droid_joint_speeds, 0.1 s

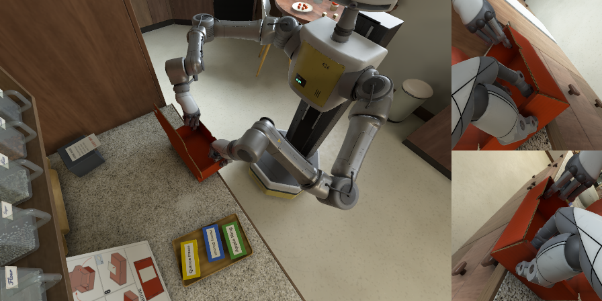R joints 70 61 -59 106 100 -56 -42, 669 -147 950, 29 3 -96, -5 100 2, 0, tips 18 48 133, 17 69 135, 7 48 68, -11 46 60. L joints 57 39 -33 109 74 -82 -26, 662 84 959, 27 4 -96, -7 100 2, 2, tips 17 -42 132, 30 -73 134, 7 -47 80, -11 -43 72. Torso joints 635. Base. Camera 845 403 1647, -29 -44 -85, -83 55 0

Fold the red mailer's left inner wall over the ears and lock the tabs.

[0.00, 0.00, 0.00, 0.00, 0.00, 0.00, 0.00, 1.00, 0.009, 0.045, -0.022, 0.019, -0.045, -0.023, 0.000, 0.000, 0.000, 0.000, 0.000, 0.000, 0.00, 0.00, 0.00, 0.00, 0.00, 0.00, 0.00, 1.00, -0.025, 0.097, 0.031, -0.034, -0.021, 0.008, 0.000, 0.000, 0.000, 0.000, 0.000, 0.000, 0.000, 0.000, 0.000, 0.00]
